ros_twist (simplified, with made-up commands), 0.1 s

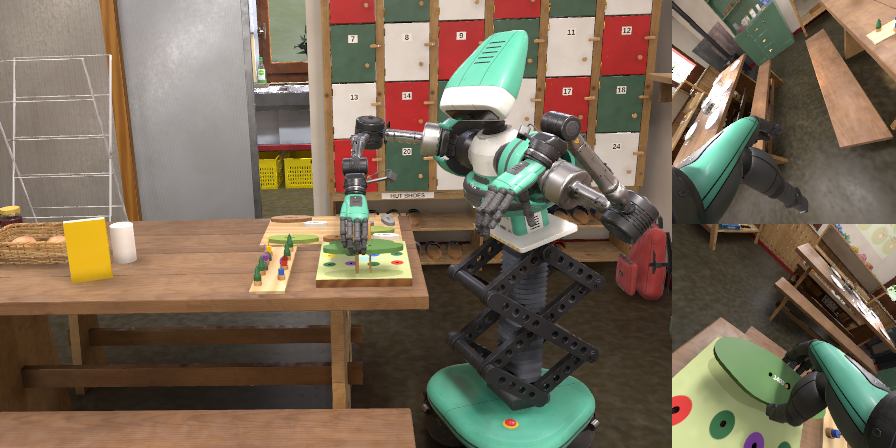R 514 45 106, 1 -1 -100, 33 94 0, 63, tips 15 9 124, 21 88 125, 5 86 125, -13 85 122, -28 82 109. L 374 544 285, -1 0 -100, -100 0 1, 96, tips 15 12 123, 21 -106 124, 4 -106 125, -13 -107 122, -28 -104 102. Base. Camera 1088 1705 693, -28 -92 -29, -95 30 -3

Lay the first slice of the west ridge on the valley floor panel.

right_twist: {linear: {x: 0.002, y: 0.002, z: -0.021}, angular: {x: 0.00, y: 0.00, z: 0.00}}
right_gripper: {position: 0.047}
right_thumb: {thumb_x: 0.000, thumb_y: 0.000, thumb_z: 0.000}
right_index: {index_x: 0.000, index_y: 0.000, index_z: 0.000}
right_middle: {middle_x: 0.000, middle_y: 0.000, middle_z: 0.000}
right_ring: {ring_x: 0.000, ring_y: 0.000, ring_z: 0.000}
right_little: {little_x: 0.000, little_y: 0.000, little_z: 0.000}
left_twist: {linear: {x: 0.000, y: 0.000, z: 0.000}, angular: {x: 0.00, y: 0.00, z: 0.00}}
left_gripper: {position: 0.096}
left_thumb: {thumb_x: 0.000, thumb_y: 0.000, thumb_z: 0.000}
left_index: {index_x: 0.000, index_y: 0.000, index_z: 0.000}
left_middle: {middle_x: 0.000, middle_y: 0.000, middle_z: 0.000}
left_ring: {ring_x: 0.000, ring_y: 0.000, ring_z: 0.000}
left_little: {little_x: 0.000, little_y: 0.000, little_z: 0.000}
cmd_vel: {linear: {x: 0.000, y: 0.000}, angular: {z: 0.00}}
